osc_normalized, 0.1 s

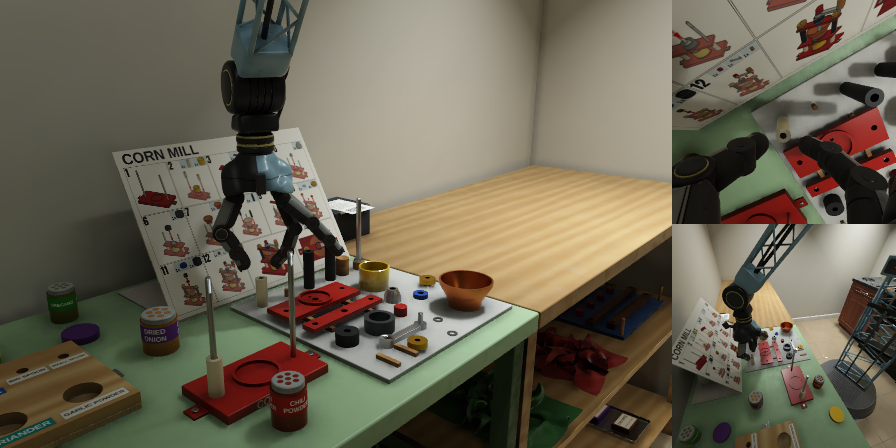R 805 -292 95, 0 1 -100, -81 -58 0, 32, tips 0 -29 175, 30 124 157, 0 26 178, -30 124 157. Camera 320 546 431, 37 -89 -28, -92 -38 -1

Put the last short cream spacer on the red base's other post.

[-0.001, -0.001, -0.059, 0.000, 0.000, 0.000, 0.57, 0.000, 0.000, 0.000, 0.000, 0.000, 0.000, 0.000, 0.000, 0.000, 0.000, 0.000, 0.000]
